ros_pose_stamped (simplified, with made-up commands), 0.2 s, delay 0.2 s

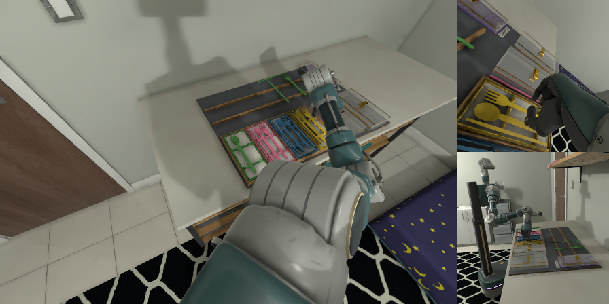R 93 -727 74, -4 0 -100, -59 -80 2, 4, tips 18 33 107, 18 61 108, 6 43 73, -10 40 64, -22 40 57. Base. Head -56 55. Camera 90 -66 609, 32 -47 -82, -83 -56 0
pose: {position: {x: 0.0926, y: -0.7271, z: 0.0744}, orientation: {x: 0.950, y: -0.312, z: -0.020, w: 0.004}}
gripper: {position: 0.0041}
thumb: {thumb_x: 0.0177, thumb_y: 0.0330, thumb_z: 0.1067}
index: {index_x: 0.0180, index_y: 0.0610, index_z: 0.1079}
middle: {middle_x: 0.0065, middle_y: 0.0432, middle_z: 0.0725}
ring: {ring_x: -0.0101, ring_y: 0.0401, ring_z: 0.0636}
little: {little_x: -0.0222, little_y: 0.0403, little_z: 0.0574}
base: {forward: 0.0000, left: 0.0000, turn_left: 0.000}
head: {pan: -0.972, tilt: 0.960}

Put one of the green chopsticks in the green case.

pose: {position: {x: 0.0928, y: -0.7264, z: 0.0809}, orientation: {x: 0.950, y: -0.313, z: -0.021, w: 0.004}}
gripper: {position: 0.0044}
thumb: {thumb_x: 0.0177, thumb_y: 0.0331, thumb_z: 0.1067}
index: {index_x: 0.0182, index_y: 0.0614, index_z: 0.1079}
middle: {middle_x: 0.0065, middle_y: 0.0433, middle_z: 0.0736}
ring: {ring_x: -0.0101, ring_y: 0.0401, ring_z: 0.0656}
little: {little_x: -0.0216, little_y: 0.0392, little_z: 0.0589}
head: {pan: -0.970, tilt: 0.960}
